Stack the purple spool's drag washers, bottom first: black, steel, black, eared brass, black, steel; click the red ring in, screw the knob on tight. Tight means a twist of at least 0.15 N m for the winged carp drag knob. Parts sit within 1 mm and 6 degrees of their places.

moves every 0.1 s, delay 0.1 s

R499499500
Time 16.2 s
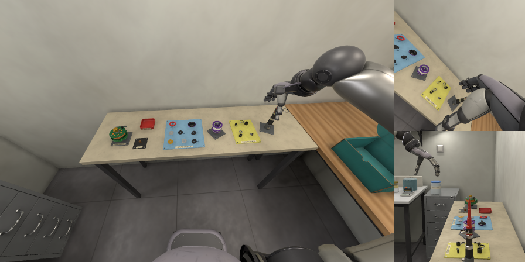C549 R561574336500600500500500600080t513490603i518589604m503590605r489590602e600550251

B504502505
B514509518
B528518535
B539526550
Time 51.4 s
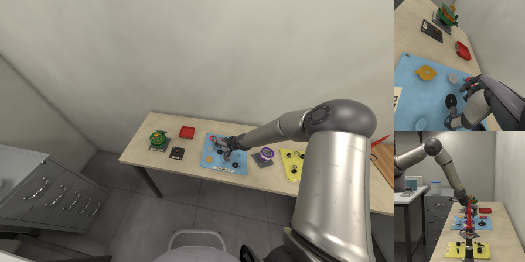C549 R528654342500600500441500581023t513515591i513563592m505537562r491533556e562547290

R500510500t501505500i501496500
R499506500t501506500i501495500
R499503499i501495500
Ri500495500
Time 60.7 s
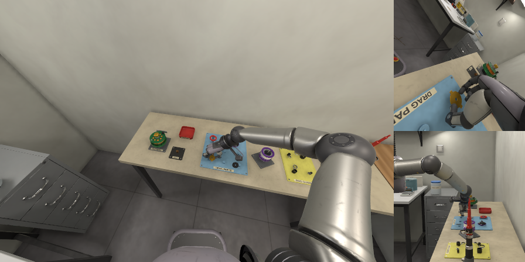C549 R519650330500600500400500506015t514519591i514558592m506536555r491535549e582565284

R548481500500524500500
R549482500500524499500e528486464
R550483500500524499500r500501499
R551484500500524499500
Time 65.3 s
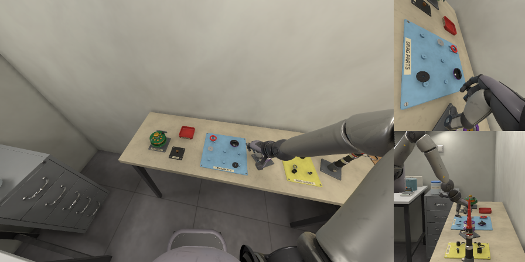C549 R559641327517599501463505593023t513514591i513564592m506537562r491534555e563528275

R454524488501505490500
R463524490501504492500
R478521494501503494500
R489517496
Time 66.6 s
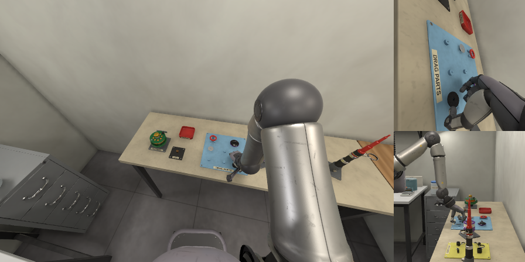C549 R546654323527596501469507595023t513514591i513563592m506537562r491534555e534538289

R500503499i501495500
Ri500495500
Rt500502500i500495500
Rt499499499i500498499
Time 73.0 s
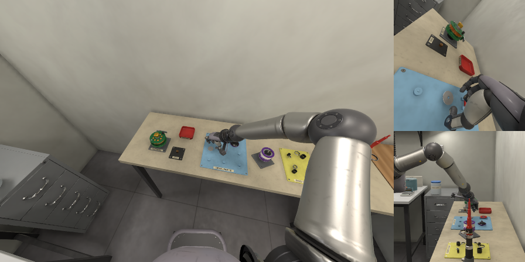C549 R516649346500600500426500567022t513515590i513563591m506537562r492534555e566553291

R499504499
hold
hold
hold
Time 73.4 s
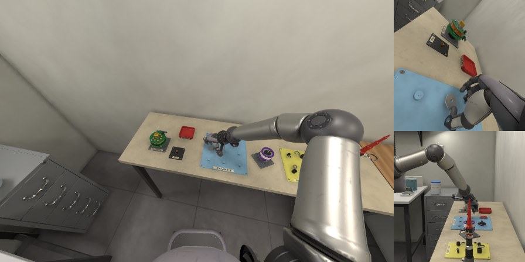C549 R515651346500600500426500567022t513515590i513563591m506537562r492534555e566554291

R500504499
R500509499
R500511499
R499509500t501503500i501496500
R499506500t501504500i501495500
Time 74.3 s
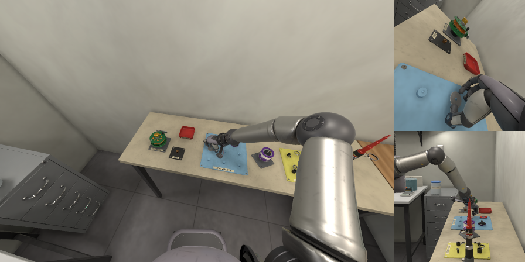C549 R516655346500600500426500567015t514519590i514557591m506537562r492534555e566557292

Rt500499500i500499500
Rt500502499i500497498m500500499r500500499
Rt500505498i501495497m500500497r500500497
hold
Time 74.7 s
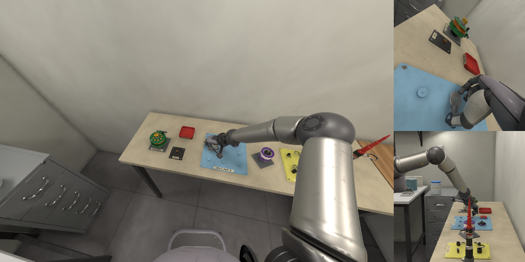C549 R516655346500600500426500567015t514519591i514557591m506537561r492534554e566557292

Rt500507498i501493498m500500497
R499498500m500500497r500500498
R499495500r500500498
R506492498i501492497m500500497r500500498
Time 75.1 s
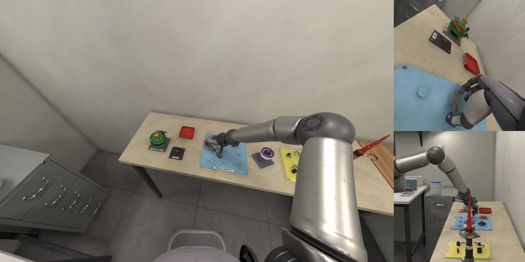C549 R516654346500600500426500567014t514520591i514557592m506537558r492534551e566556292

R519490495
R535486491m500500498r500501498
R550483489m500500498
R558479486
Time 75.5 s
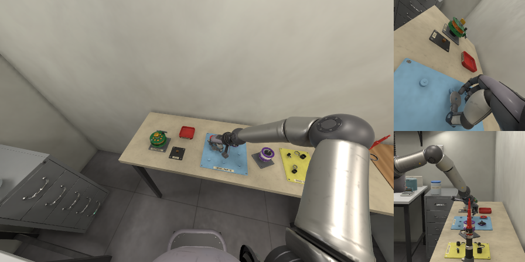C549 R525650344500600500426500567014t514520591i514557592m506537555r492535549e575555287

R562477485m500500498r500501498
R562476485
R562476485
R563477485
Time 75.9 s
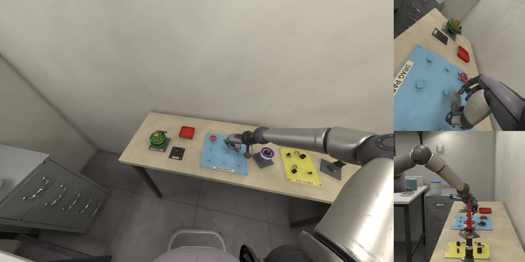C549 R546643340500600501426500567014t514520591i514557592m506537553r491536547e591555272

R563477485
R563478485e529517454
R563480485
R560486486
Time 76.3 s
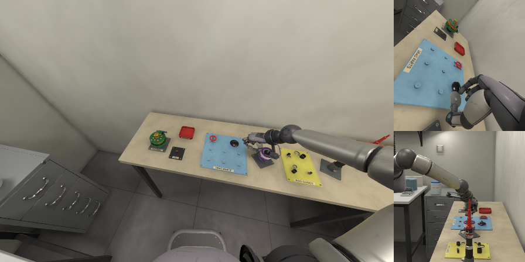C549 R567636336500600501426499567014t514520591i514557592m506537553r491536547e601560257

R553493488
R538501491
R521507495
R508508498
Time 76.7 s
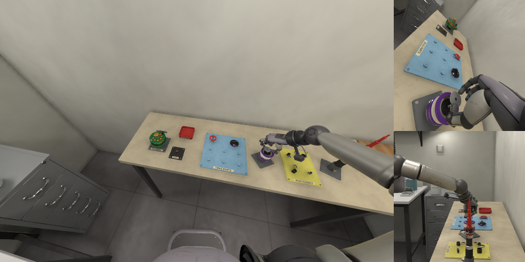C549 R582635333500600500426499567014t514520591i514557592m506537553r491536547e605565250

hold
R499502500
R499500500
hold
hold
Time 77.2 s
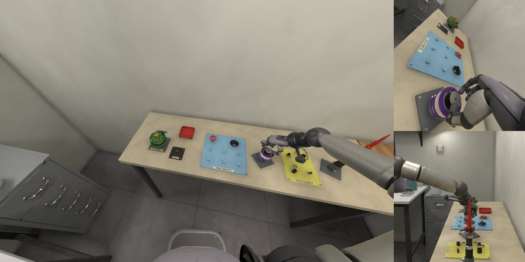C549 R583637333500600500426500567014t514520591i514557592m506537553r491536547e605565251

R499500500
hold
R499502499
R500504499
R499506499
R499506500
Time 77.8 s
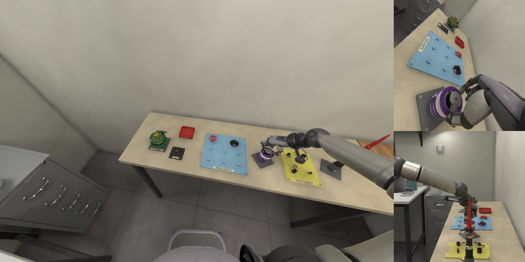C549 R583638333500600500426500567014t514520591i514557592m506537553r491536547e605565251

R499504500
hold
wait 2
Rt500505498i501494498
R499498500t500502499i500498499
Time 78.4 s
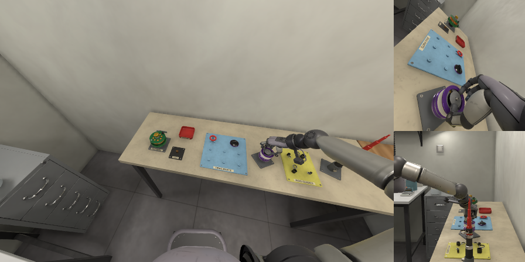C549 R583639333500600500426500567014t514520591i514557592m506537553r491536547e605566251

R499497500t500499500i500501500
R499495500t500497500i500502500
R499492499t499496500i499504500
R497489500t499492500i499510500m500499503r500499503
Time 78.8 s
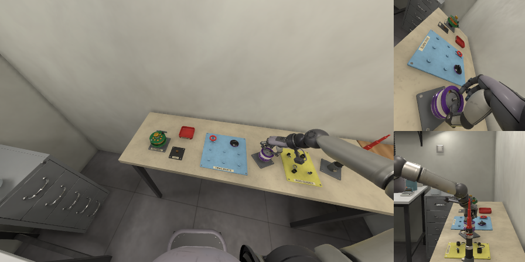C549 R583638333500600500426500567018t514518591i514559592m506537553r491536547e605565251

R488486505t499492500i499510499m500500505r500498505
R476485512500499500500m500499506r500498505
R460488521500498500500m500500505r500499505
R448494528500497500500m500500504
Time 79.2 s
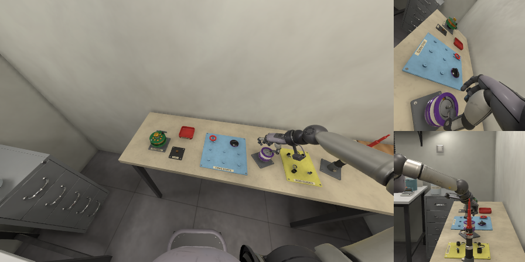C549 R577634336500600500426500567030t513510591i513569591m506536559r492534553e603562255

R440502531500497500500r500500503
R437508532500497500500m500500502
R436512531
R437514531500498500500
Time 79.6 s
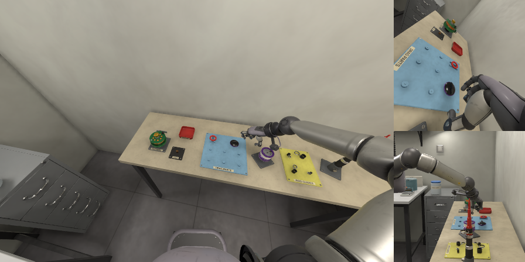C549 R557635346501600500423501564030t513510591i513569591m506536562r492534555e593557270

R438516531500497501500
R438517531
R439519531501497501500
R440519529
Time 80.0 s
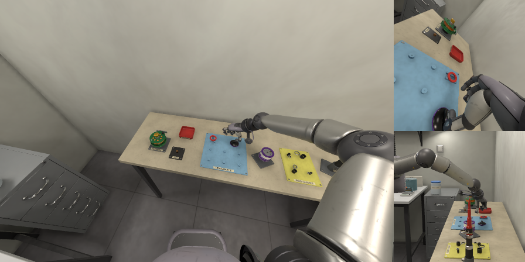C549 R536641356500600499422500562030t513510591i513569591m506536562r492534555e580559285

R447518526501498500500
R456516521501498500500
R471514513
R485512506
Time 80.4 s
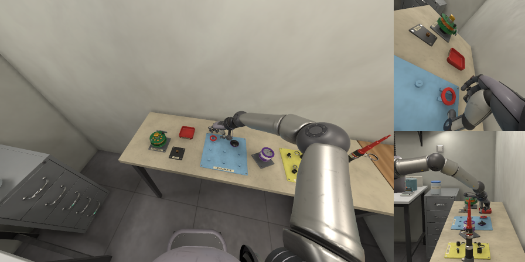C549 R521647364500600500420500560030t513510591i513569591m506536562r492534555e568565293

R495508501
hold
hold
hold
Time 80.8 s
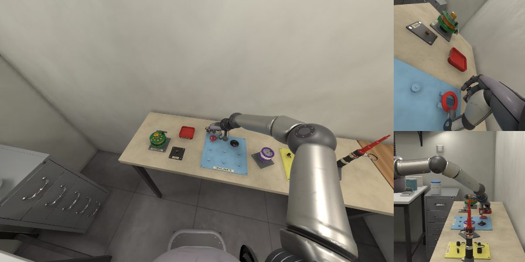C549 R520649364500600500420500560030t513510591i513569591m506536562r492534555e567567294

R500505499
R500510499
R500512499
R499509499t500502499i500496500
R499505499t500504499i500495500
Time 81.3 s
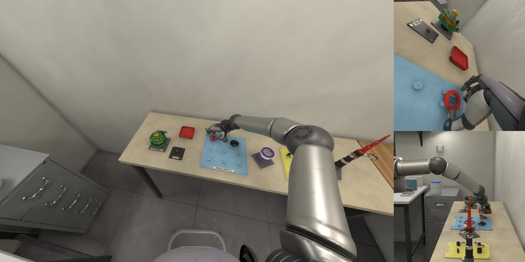C549 R520652364500600500420500560030t513510591i513569591m506536562r492534555e566570295

R499503499t501505499
Rt501505500i501495500
Ri501495500
Ri500495500
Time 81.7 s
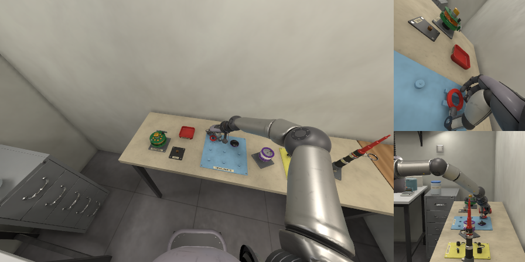C549 R520654364500600500420500560022t513515590i514563591m506536562r492534555e566570295

Rt499500500i500498500
Rt499503499i500497499m500500498r500500498
Rt500503499
Rt501505499i501496499m500500497r500500497
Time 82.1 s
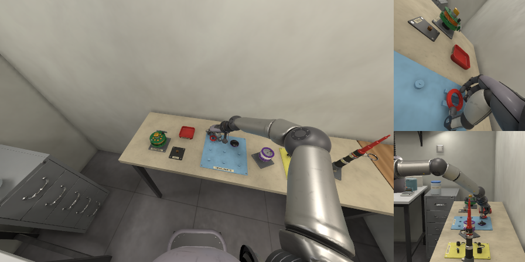C549 R520654364500600500420499560022t513514591i514562591m506536561r492534555e566570295

Ri501495499
R499498499t500505499i501494499m500500497r500500498
R499495499t500506498i501493498r500500498
R504489497
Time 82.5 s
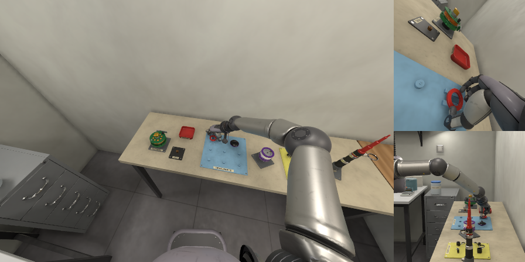C549 R520653364500600500420500560022t514515591i514562592m506536558r492534552e566570295

R512481492500501499500t500508498i501491497m500500498r500500498
R524474486500502499500
R536468480501502499500
R544465475501502499500t500509498i501490497m500500498r500501498
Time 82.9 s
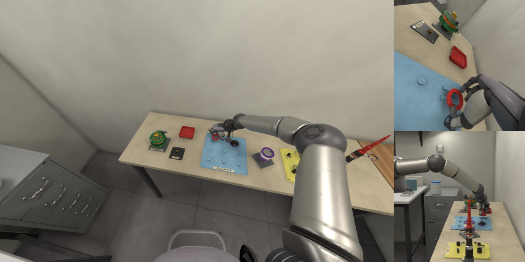C549 R527646361501600501421500561022t514515591i514562592m506536556r492534550e572563291

R549465473501502499500
R551467471e540480459
R552470471500502500500m500501498r500501499e539486456
R553473470500502499500e537491455
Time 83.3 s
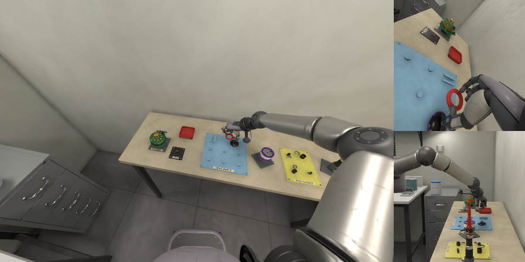C549 R546634351501600502423500563022t514515591i513562592m506537554r492535548e586555278

R553476470500503499500
R554479470
R556483469501502499500
R556491469501502499500
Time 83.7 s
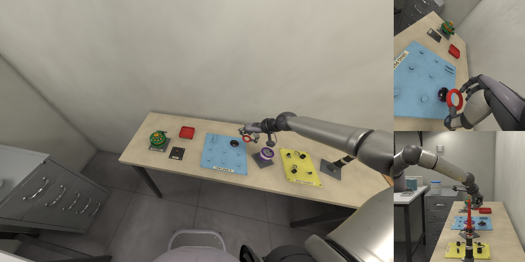C549 R563628343502600503424500565022t514515591i513562592m506537553r492535548e597555263

R556501469501502499500
R548513473500502499500
R537523479500502499500
R523526487
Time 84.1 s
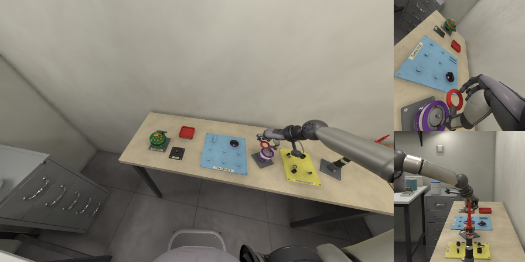C549 R580631334503600504426499567022t514515591i513562592m506537553r492535548e604561250

R511523493
R504515497
R500508499
hold
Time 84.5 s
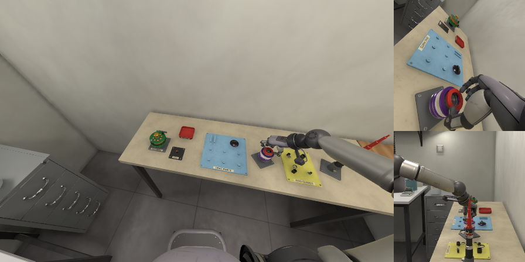C549 R583637333503600504426500567022t514515591i513562592m506537553r492535548e605564249

R499500500
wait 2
R499500500501500499500
R500501500502500498500
R500502500502500498500
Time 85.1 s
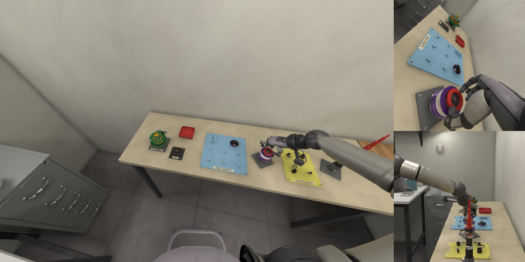C549 R583638333504600505426500567022t514515591i513562592m506537553r492535548e605564249

R499503500
R499503499
R498503499
R499502499498500501500
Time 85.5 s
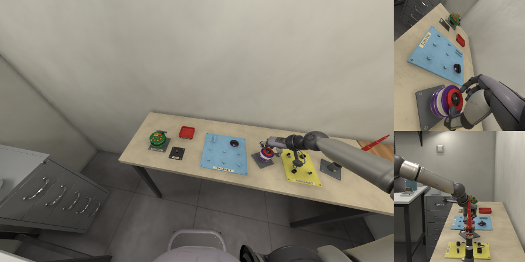C549 R583639333505600506426500567022t514515591i513562592m506537553r492535548e605564249

R499501500496500503500
R499501500495500505500
R499501500494500506500
hold
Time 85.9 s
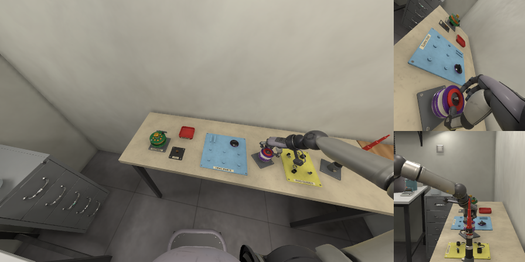C549 R583639333500600501426500567022t513515591i513562592m506537553r492535548e604565252

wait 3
R499501500t500507498i501493498r500501499
Rt500502499i500497499r500501500
R499500500t500499500i500501500r500499500
R499498500t500497500i500502500r500499501
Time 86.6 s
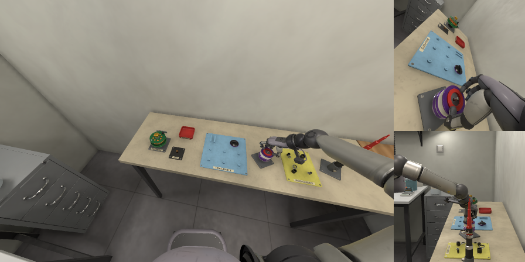C549 R583639333499600499426500567022t513515591i514562592m506537553r491536547e604565253

R499492499t498496500i499504500
R499486498501500499500t498495500i499505500
R499482498t499491505i499512507m500499504r500499503
R499483499502500499500t501492506m500500505r500499505
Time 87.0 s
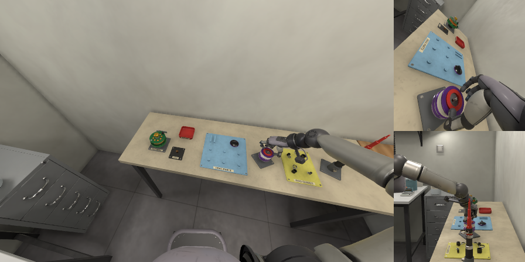C549 R583637332499600499426500567029t512510591i513567592m506537553r492535548e604564251

R499488499501500499500i500507505m500501506
Rm500500505r500500504
Rt500499501m500500504r500500503
R499499500m500499503
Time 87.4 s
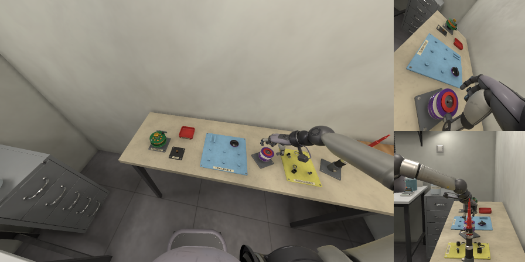C549 R583633332500600500426500567041t513503597i513576598m506537561r492534554e605563249

hold
Rr500500501
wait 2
Rt500499502i501502502m499500504
Rt500495505i503506505m499504519
Rt501491506i504509506m498520536
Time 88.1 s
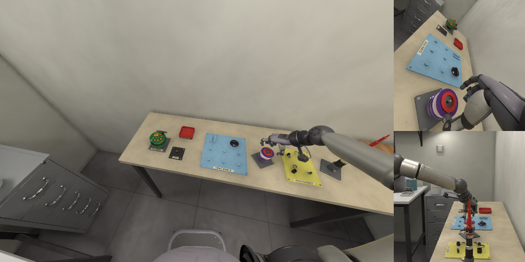C549 R583633332500600500426500567042t513502598i513577600m505536564r492534556e605563250

Rt500489504i505510504m500546538
Rt501493502i505505502m498548525
Rt500495500i504503500m502534508
Ri502501500m502516500
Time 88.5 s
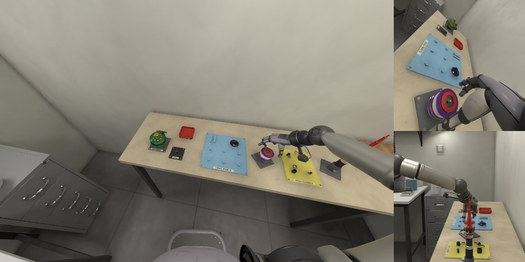C549 R583633332500600500426500567080t513491604i519588605m504580606r492534556e605563249

hold
hold
Rt499513501i500492501m500491500
Rt499517501i500488501m500488500
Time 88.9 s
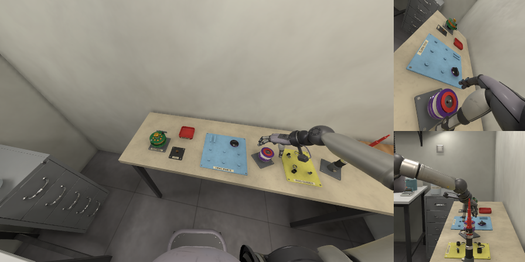C549 R583633332500600500426500567080t513489603i520589604m506589605r492534556e605563250

Ri500487501m500489500
Rt500512500i500489500m500488500
Rt500514500i500489500m500488500
Rt500514500i500490500m500488500
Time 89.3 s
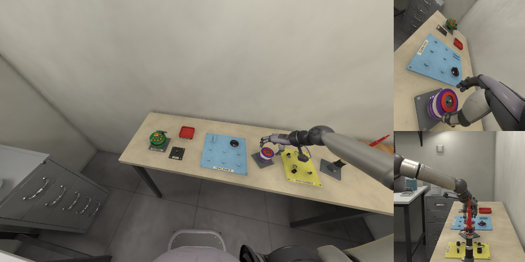C549 R583633332500600500426500567053t512508604i520573606m505574605r492534556e605563250

Rt500511500i500489500m500488500
Rt500503500i500489500m500492500
Rt500502500i500494500m500494500
Rt500502499i500497499m500498499
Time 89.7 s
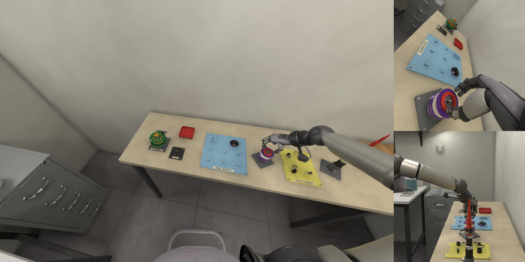C549 R583633332500600500426500567028t512519605i520559606m505560606r492534556e605563250

Rt501517496i499492498m500492497r500500498
Rt500503499i500496499m500497499r500499500
Rt502515496i499490498m500492498r500500498
Rt500493502i501503501m500503502r500500501
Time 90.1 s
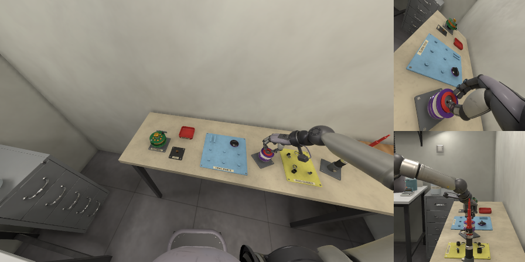C549 R583633332500600500426500567014t513528603i519554604m505555604r492534555e605563250

hold
R499501500
R499502500
R499503500i500501500
